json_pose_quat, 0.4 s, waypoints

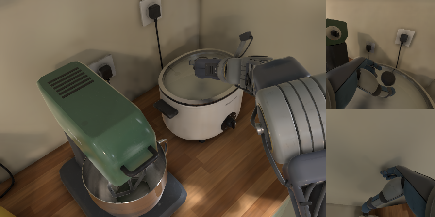R 407 -440 453, 99 -13 -7, -15 -89 -43, 81, tips 13 -10 103, 18 89 104, 3 90 105, -11 90 102. L 846 -249 239, 62 -58 -53, -68 -73 0, 38, tips 12 -5 105, 13 -74 105, 5 -36 62, -9 -34 55. Camera 381 275 758, 56 -43 -71, -66 -75 -7
{"right": {"position": [0.407, -0.440, 0.453], "rotation": [0.106, -0.701, 0.210, -0.674], "gripper": 0.081, "thumb": [0.013, -0.010, 0.103], "index": [0.018, 0.089, 0.104], "middle": [0.003, 0.090, 0.105], "ring": [-0.011, 0.090, 0.102]}, "left": {"position": [0.846, -0.249, 0.239], "rotation": [0.176, 0.813, -0.321, 0.453], "gripper": 0.038, "thumb": [0.012, -0.005, 0.105], "index": [0.013, -0.074, 0.105], "middle": [0.005, -0.036, 0.062], "ring": [-0.009, -0.034, 0.055]}}

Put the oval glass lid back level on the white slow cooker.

{"right": {"position": [0.408, -0.440, 0.453]}, "left": {"position": [0.809, -0.215, 0.283], "rotation": [0.176, 0.814, -0.321, 0.452], "thumb": [0.013, -0.004, 0.105]}}
